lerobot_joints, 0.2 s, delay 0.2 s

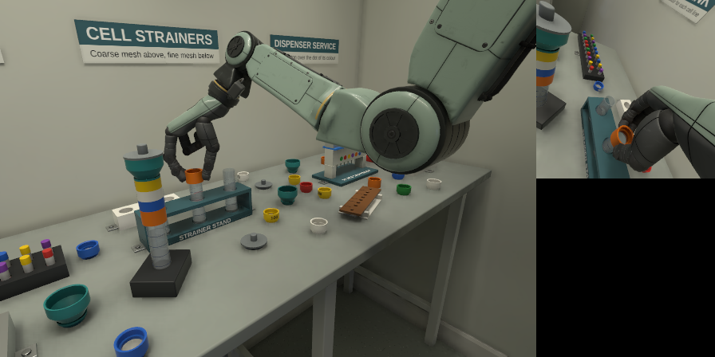R joints 16 18 95 26 -86 -42, 649 -60 129, 2 0 -100, 87 50 1, 27, tips 19 32 148, 30 79 149, 10 78 148, -14 51 67. Torso joints 712. Base. Camera 186 356 320, 52 -79 -33, -84 -54 -3
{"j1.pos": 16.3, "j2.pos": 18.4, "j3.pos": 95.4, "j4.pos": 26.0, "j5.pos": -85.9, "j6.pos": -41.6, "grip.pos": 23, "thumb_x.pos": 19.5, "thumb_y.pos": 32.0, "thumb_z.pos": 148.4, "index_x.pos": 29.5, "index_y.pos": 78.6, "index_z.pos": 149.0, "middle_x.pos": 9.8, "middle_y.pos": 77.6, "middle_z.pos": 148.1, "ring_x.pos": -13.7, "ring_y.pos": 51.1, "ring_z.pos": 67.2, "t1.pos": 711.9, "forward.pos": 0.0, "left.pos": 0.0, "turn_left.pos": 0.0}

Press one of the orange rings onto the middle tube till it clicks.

{"j1.pos": 16.3, "j2.pos": 18.5, "j3.pos": 95.8, "j4.pos": 25.8, "j5.pos": -87.1, "j6.pos": -41.2, "grip.pos": 10, "thumb_x.pos": 26.1, "thumb_y.pos": 83.8, "thumb_z.pos": 123.0, "index_x.pos": 26.7, "index_y.pos": 51.4, "index_z.pos": 138.6, "middle_x.pos": 6.6, "middle_y.pos": 53.3, "middle_z.pos": 137.2, "ring_x.pos": -13.7, "ring_y.pos": 51.2, "ring_z.pos": 67.2, "t1.pos": 711.4, "forward.pos": 0.1, "left.pos": 0.0, "turn_left.pos": 0.0}
